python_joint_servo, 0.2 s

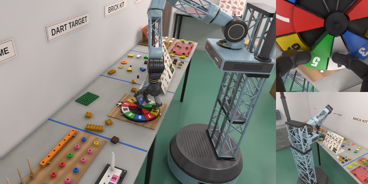R joints 10 65 46 118 98 -45 -33, 547 234 30, 0 -8 -100, 59 -80 7, 38, tips 0 -32 158, 30 118 162, 0 29 160, -30 117 163. Torso joints 632. Base. Camera 674 1365 826, -3 -85 -53, -100 0 6
arm.servo_j([0.173, 1.128, 0.795, 2.051, 1.709, -0.792, -0.575])
arm.gripper.move(0.038)
arm.move_thumb(0.000, -0.032, 0.158)
arm.move_index(0.030, 0.118, 0.162)
arm.move_middle(0.000, 0.029, 0.160)
arm.move_ring(-0.030, 0.117, 0.163)
torso.move(0.632)
base.move(0.000, 0.000, 0.000)

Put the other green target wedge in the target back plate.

arm.servo_j([0.175, 1.126, 0.797, 2.052, 1.712, -0.793, -0.577])
arm.gripper.move(0.039)
arm.move_thumb(0.000, -0.033, 0.158)
arm.move_index(0.030, 0.123, 0.158)
arm.move_middle(0.000, 0.031, 0.160)
arm.move_ring(-0.030, 0.124, 0.158)
